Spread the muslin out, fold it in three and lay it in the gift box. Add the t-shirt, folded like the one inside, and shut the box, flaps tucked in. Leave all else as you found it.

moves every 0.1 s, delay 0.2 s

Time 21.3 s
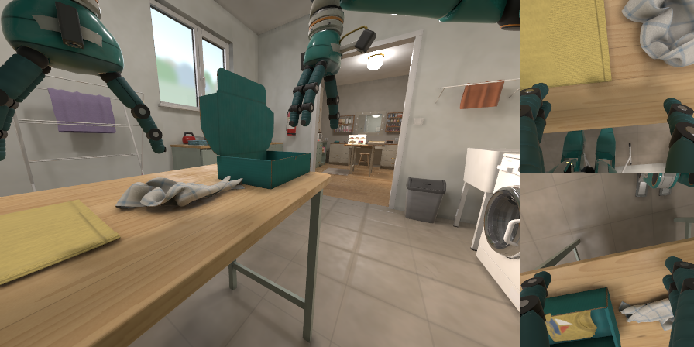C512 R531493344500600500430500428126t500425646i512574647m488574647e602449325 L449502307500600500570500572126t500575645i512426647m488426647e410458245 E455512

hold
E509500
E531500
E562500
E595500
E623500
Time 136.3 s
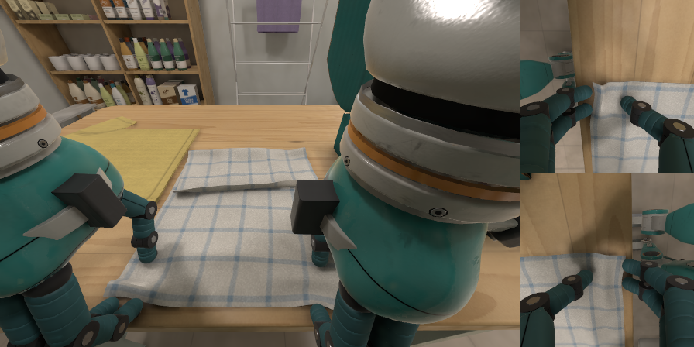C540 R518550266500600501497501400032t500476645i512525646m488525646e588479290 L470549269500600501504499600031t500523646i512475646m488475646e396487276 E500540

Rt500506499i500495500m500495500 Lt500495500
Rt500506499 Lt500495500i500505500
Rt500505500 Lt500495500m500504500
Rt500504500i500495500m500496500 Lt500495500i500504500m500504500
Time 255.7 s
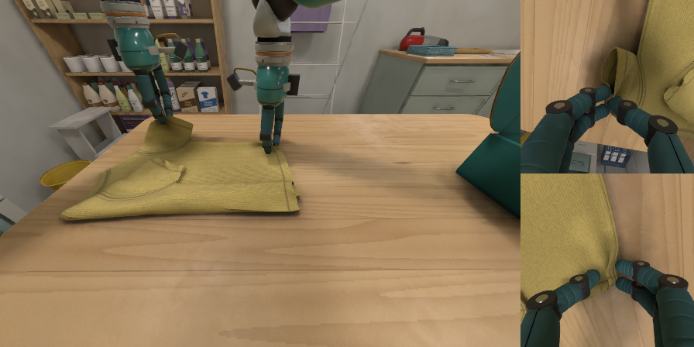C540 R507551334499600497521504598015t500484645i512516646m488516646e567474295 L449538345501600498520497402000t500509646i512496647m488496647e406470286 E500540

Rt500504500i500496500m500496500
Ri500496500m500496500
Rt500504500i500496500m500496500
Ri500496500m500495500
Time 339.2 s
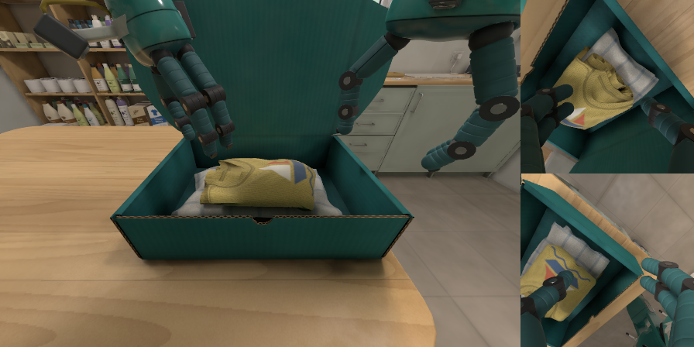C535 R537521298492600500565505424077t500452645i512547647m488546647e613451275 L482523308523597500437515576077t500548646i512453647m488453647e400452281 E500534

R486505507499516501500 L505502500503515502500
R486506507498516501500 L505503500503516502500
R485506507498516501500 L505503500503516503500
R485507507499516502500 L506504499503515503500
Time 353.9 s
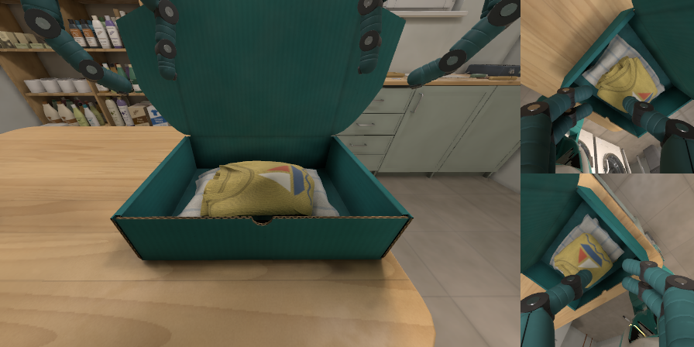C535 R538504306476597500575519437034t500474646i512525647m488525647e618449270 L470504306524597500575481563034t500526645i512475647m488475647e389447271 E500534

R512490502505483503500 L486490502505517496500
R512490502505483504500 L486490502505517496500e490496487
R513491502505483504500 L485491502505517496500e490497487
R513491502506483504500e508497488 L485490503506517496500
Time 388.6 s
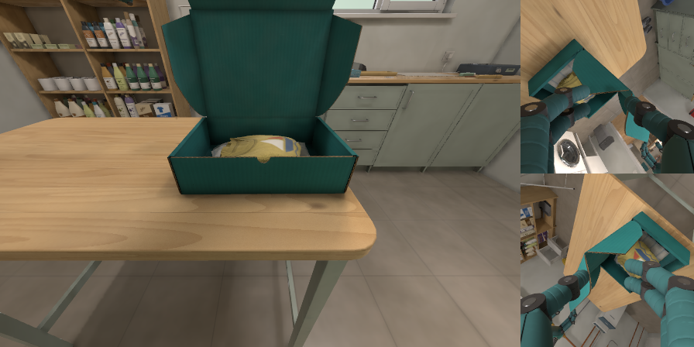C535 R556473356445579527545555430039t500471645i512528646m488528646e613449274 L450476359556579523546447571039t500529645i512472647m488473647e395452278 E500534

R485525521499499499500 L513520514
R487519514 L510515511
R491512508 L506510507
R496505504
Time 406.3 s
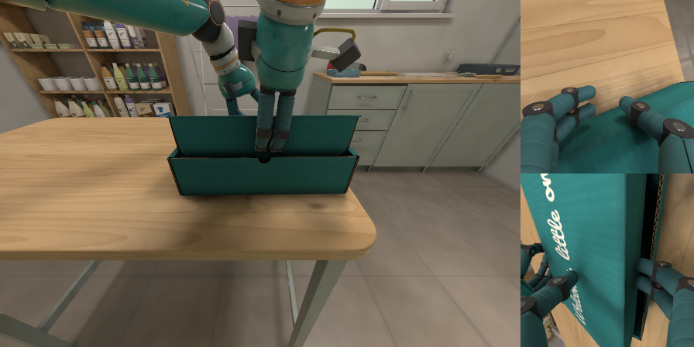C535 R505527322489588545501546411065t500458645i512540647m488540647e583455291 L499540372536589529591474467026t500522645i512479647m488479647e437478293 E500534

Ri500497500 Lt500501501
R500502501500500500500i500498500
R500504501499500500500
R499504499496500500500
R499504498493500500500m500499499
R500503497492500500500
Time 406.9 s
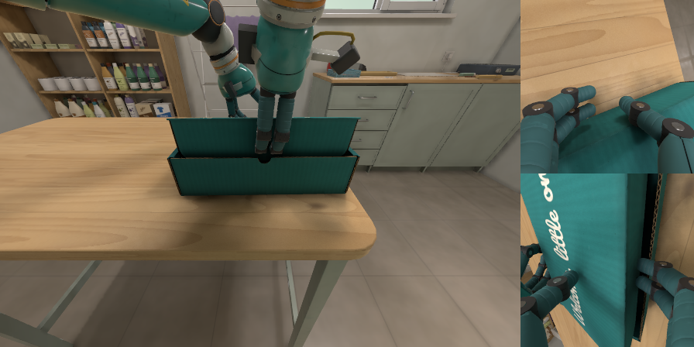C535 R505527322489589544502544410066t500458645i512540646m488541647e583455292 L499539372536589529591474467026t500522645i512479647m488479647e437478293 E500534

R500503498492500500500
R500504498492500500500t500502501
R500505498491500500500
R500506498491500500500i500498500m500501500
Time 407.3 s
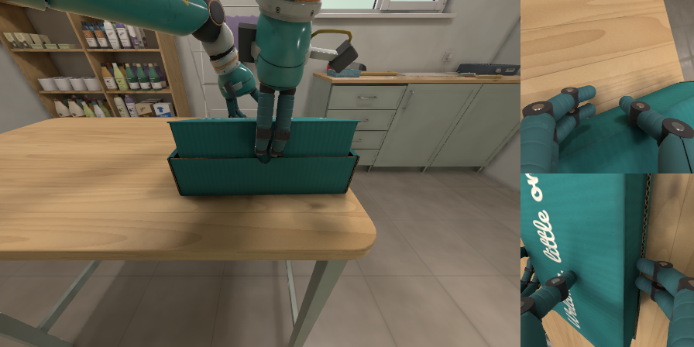C535 R505528320489593534502534406067t500456645i512541647m488541646e583455292 L499539372536589529591474467026t500522645i512479647m488479647e437478293 E500534

R499506498491500500500i500501500
R499507498492500500500t500502500
R500507498494499500500t500503500i500502500
R500508498495499500500 Lt500500501
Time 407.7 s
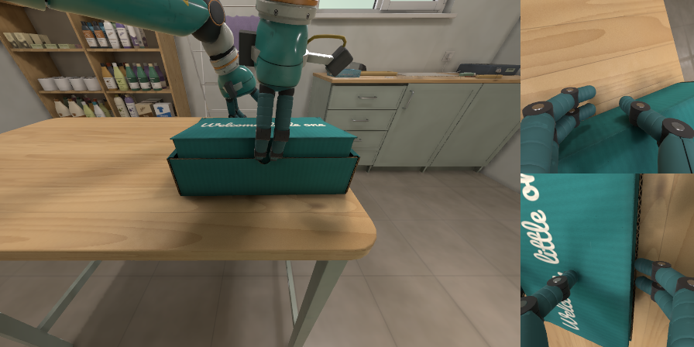C535 R504531319489597522501522403066t500457646i512539647m488541646e582457292 L499540372536589529591474467026t500522645i512479647m488479647e437478293 E500534

R500508499496500500500
R500506499497500500500
R500504499
hold
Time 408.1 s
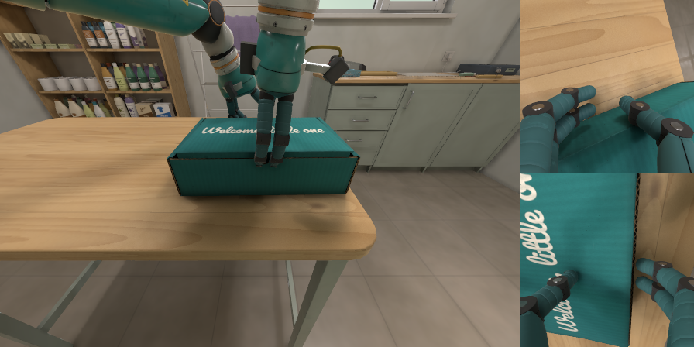C535 R505533319489598516502517401066t500457646i512540647m488541646e582459292 L499540372536589529591474467026t500523646i512479647m488479647e437478293 E500534

Rt500504499 Lt500500499
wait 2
R500503499
hold
R500504500t500503500
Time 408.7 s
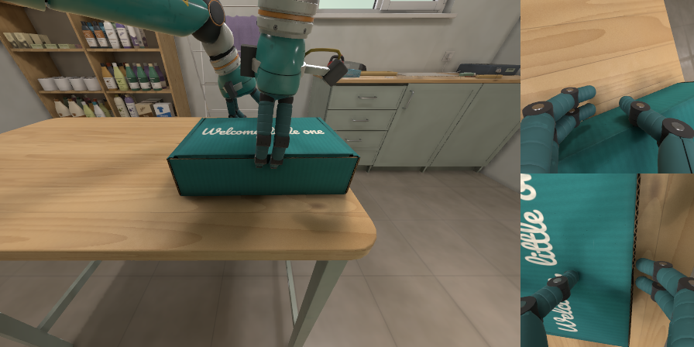C535 R505534319489598516502516401066t500458645i512540647m488541646e582460292 L499540372536589529591474467026t500522645i512479647m488479647e437478293 E500534

hold
R500504500
hold
R500503500t500502501
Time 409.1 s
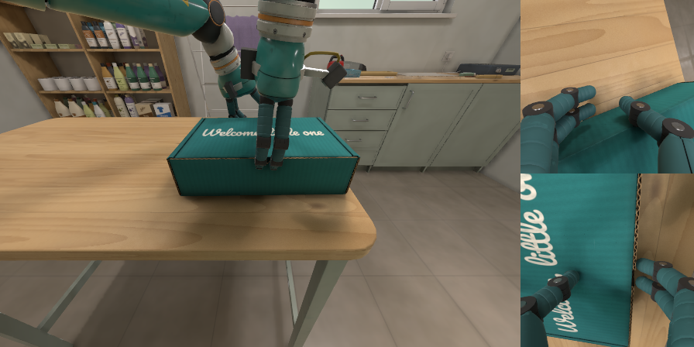C535 R505535319489598516502516401065t500459645i512540647m488541646e582460292 L499540372536589529591474467026t500522645i512479647m488479647e437478293 E500534

hold
Rt500501501
Lt500499500
Rt500497500i500504500m500503500 Lt500504500i500495500m500495500
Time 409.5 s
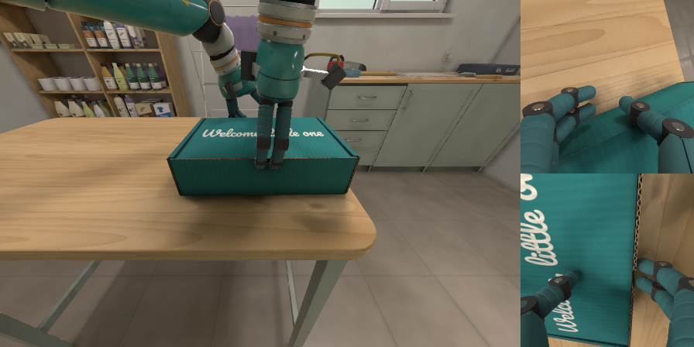C535 R505535319489598516502516401064t500459646i512540647m488541646e582460292 L499540372536589529591474467026t500522645i512479647m488479647e437478293 E500534

R500500499t500490500i500509500m500509500 L500498502t500510500i500491500m500491500
R500498499t500488500i500509500 L500496503t500512500
R500494499t500489500e499493499 L500492504t500510500
R500492499t500496500 L499490504t500502500
R500491498t500500499 L498489502
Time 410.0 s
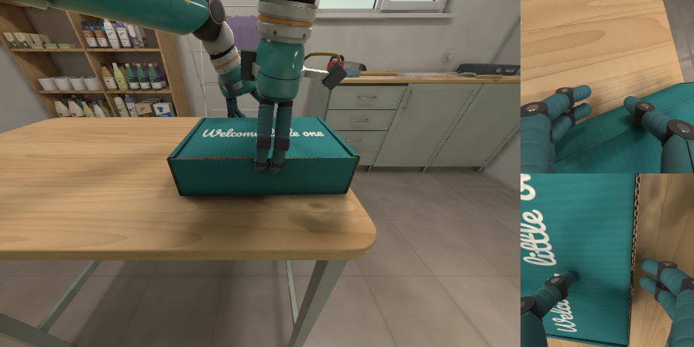C535 R505535319489598516502516401078t500452646i512547647m488547647e582460292 L499539372536589529591474467040t500530645i512472647m488473647e437478293 E500534

R500492498t500502500 L498492501t500497500
R499490500 L498489501
R500491500 L498489501501499499500t500499500
R500491499 L498489500
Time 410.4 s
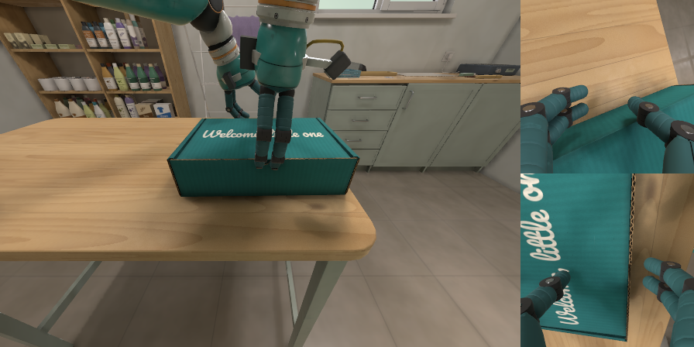C535 R505531318489598515502516401084t500448645i512550647m488550646e582458292 L499535373536589529591474467045t500532645i512470647m488470647e438476293 E500534

R500492499 L498490500
R500494500 L499492500500500499500
R500496500 L500496500
hold
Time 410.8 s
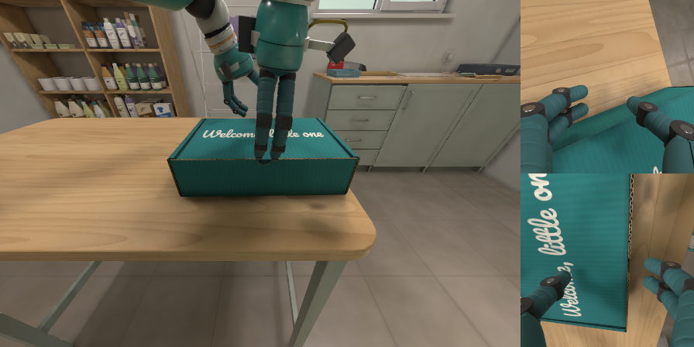C535 R505527318489598515502516401083t500449646i512550647m488550646e582456292 L498530374537588530591474467044t500531645i512470647m488470647e436473293 E500534

hold
hold
R506494499t500496500i500504500m500504500 L495494498500499500500t500504500i500496500m500495500
R512487498499499500500t500487500i500513500m500513500 L489487496498498501500t500512500i500487500m500487500
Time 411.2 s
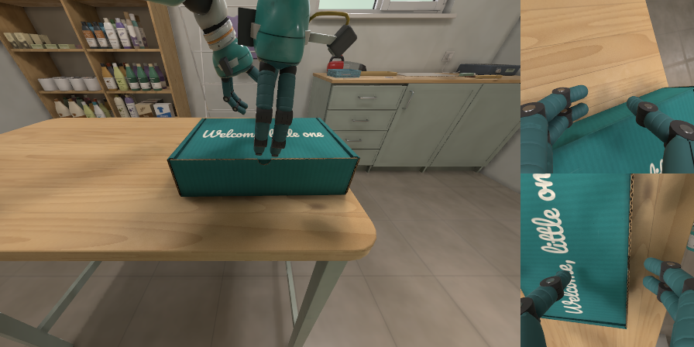C535 R504526318489598515502516401083t500449646i512550647m488550646e582455292 L498529374537588530591473467044t500531645i512470647m488470647e435473293 E500534

R518480497t500479500i500521500m500517501 L482479493497497501500t500520500i500479500m500479500
R522477496499498499500i500520500m500516501 L480475491496497501500t500525500i500474500m500474500
R524476495499498499500t500490500m500513500 L477473490496496501500t500528500i500473500m500473500
R525477495499498499500t500494499m500508499 L476475488495496502500t500523500i500479500m500479500
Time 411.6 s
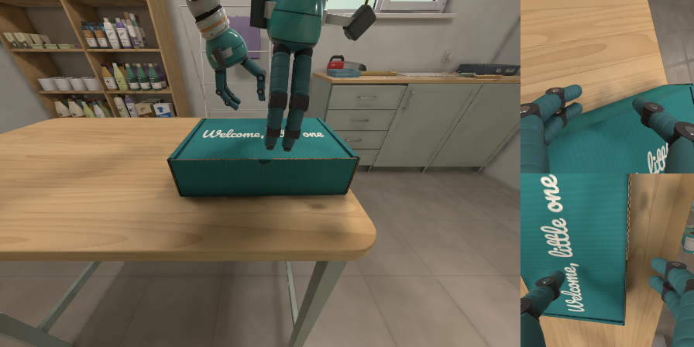C535 R509521317489598515503515401106t500437646i512561647m488560647e587452290 L493523372536589529592473470065t500541646i512460647m488460647e430469293 E500534

R525479495499498500500i500501500 L475479486495497502500i500485500m500486500
R526482495498498500500 L474480485495497502500t500506500i500491499m500491499
R527486494498498499500 L472484483495496503500t500505499
R528488494498498499500 L472486482495496503500t500503500
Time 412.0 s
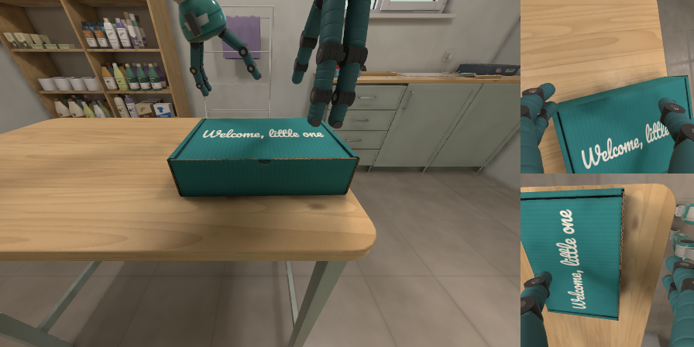C535 R520511315489599513506514401126t500425645i512574647m488573647e597447284 L483513367532591526594474477123t500571646i512431647m488431647e421463291 E500534

R527489494499498499500 L472488481496497503500
R526490495499498499500e519492484 L473488479496497503500i500499500m500499500
R525491494498498499500 L473490478495497503500
R525491494498498499500 L473490478495497503500
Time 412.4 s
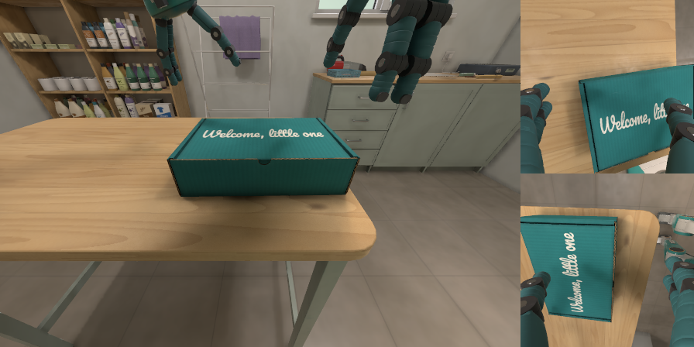C535 R531506313490599511509512401126t500424645i512574647m488574646e607444278 L472507360527594522596476483126t500575645i512427647m488427647e410458287 E500534

R525492495499499498500 L474491477496497503500
R524493495499499498500 L474492476496497504500
R523494494499498499500 L474494476496498504500
R522495494499498499500 L475494476496498503500
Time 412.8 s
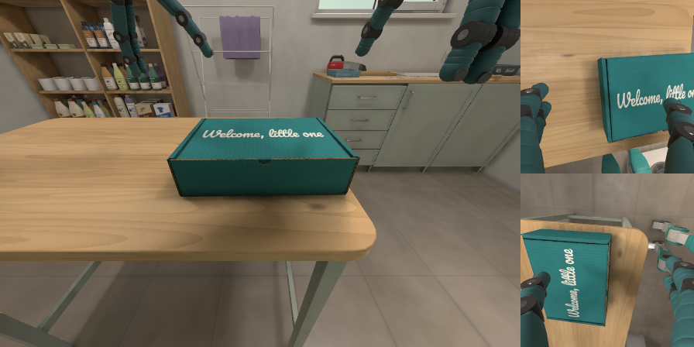C535 R542502311491599509512510401126t500424645i512574647m488574646e615442271 L460502350522596518597480489126t500575646i512426647m488426646e400454281 E500534

R522495495499499498500 L475494475496497503500
R522496495498499498500 L475495474497497504500
R521497494 L475496473497498504500
R520497495499499498500 L476497473496499503500
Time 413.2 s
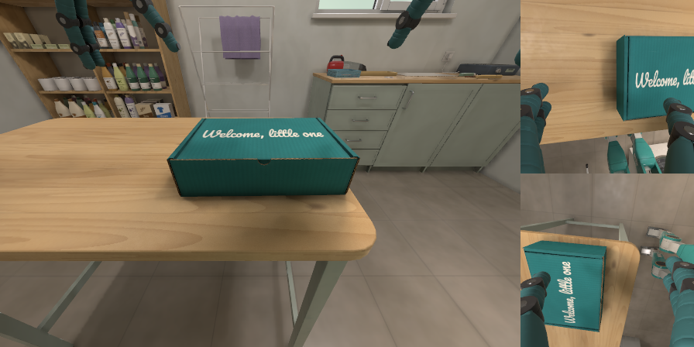C535 R553499308493599508514509401126t500424645i512574647m488574646e621441264 L447499338516598513599485495126t500575646i512426647m488426646e391451273 E500534

R520498495499499498500 L476498472496498503500
R518499495499499498500 L478499474497498503500
R514499496 L484499480498499503500e489493484
R509500497 L490500487e494494490
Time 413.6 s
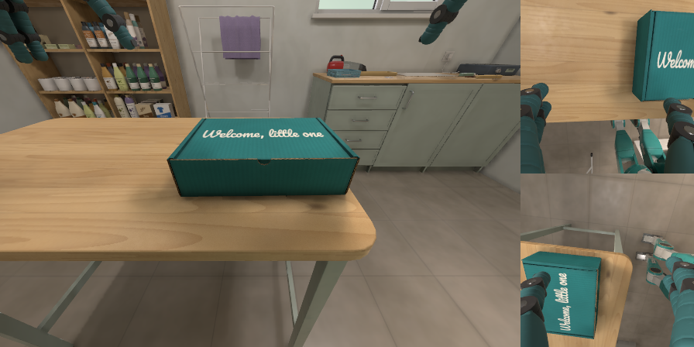C535 R562498306495600506516507402126t500424645i512574647m488574646e625441258 L436498326510599509599490498126t500575646i512426647m488426646e382449264 E500534

L496500495499500501500
L498500499
R500500501
hold
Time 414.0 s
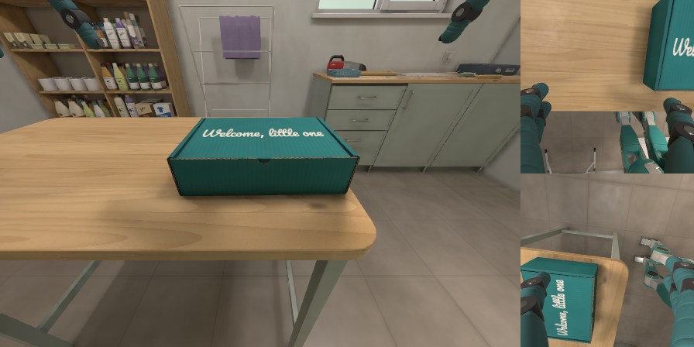C535 R566497304496600506517506402126t500424645i512574647m488574646e627441255 L431497320507599508600493499126t500575646i512426647m488426646e379446259 E500534

hold
hold
hold
hold
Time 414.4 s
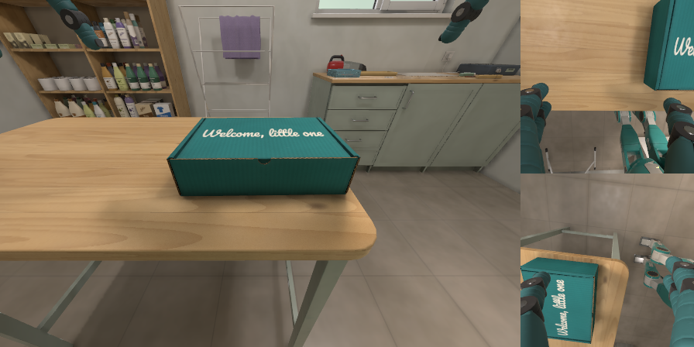C535 R566497305496600505517506402126t500424645i512574647m488574646e627441255 L431497320507600507600493499126t500575646i512426647m488426646e379446259 E500534

hold
hold
hold
hold
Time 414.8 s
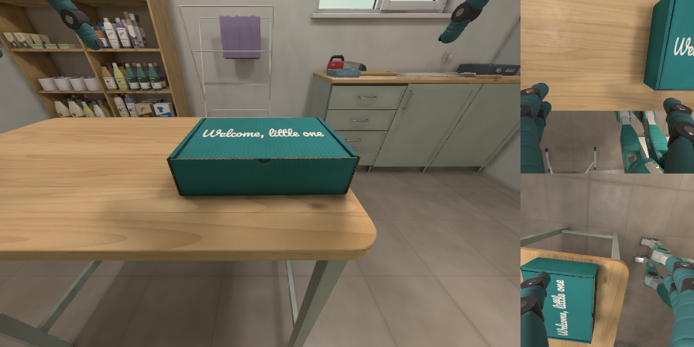C535 R566497305496600505517506402126t500424645i512574647m488574646e627441255 L431497320507600507600493499126t500575646i512426647m488426646e379446259 E500534

hold
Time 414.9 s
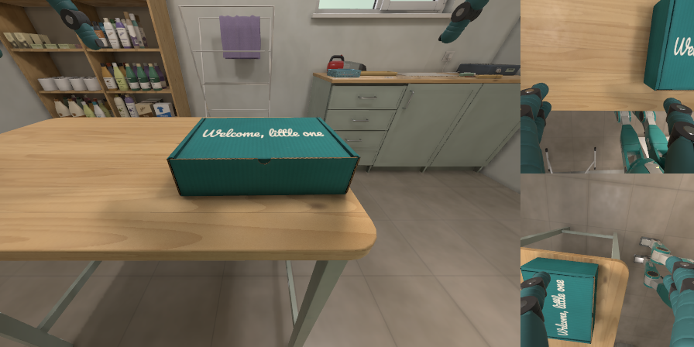C535 R566497305496600505517506402126t500424645i512574647m488574646e627441255 L431497320507600507600493499126t500575646i512426647m488426646e379446259 E500534

hold
hold
hold
hold
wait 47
done
